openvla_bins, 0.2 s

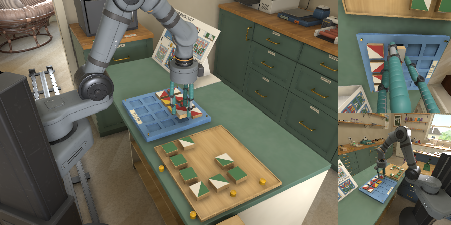R 52 -12 1057, 0 81 58, -31 56 -77, 54. Base. Camera 671, 0 -81 -58

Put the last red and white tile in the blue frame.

127 129 130 128 128 128 89 128 128 128
